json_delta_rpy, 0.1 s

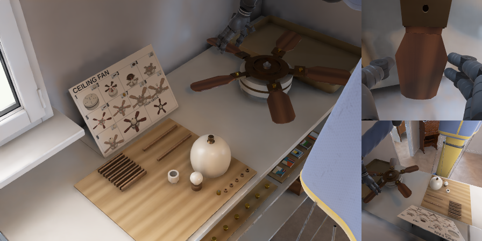R 1095 -369 922, 21 23 -95, -12 97 20, 92, tips 0 -60 177, 15 55 178, -15 54 178. Base. Camera -250 747 1996, 64 -39 -66, -55 -84 -3

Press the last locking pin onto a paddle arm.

{"arm": {"position": {"x": 0.0, "y": 0.0, "z": -0.3}, "grip": 0.67}}
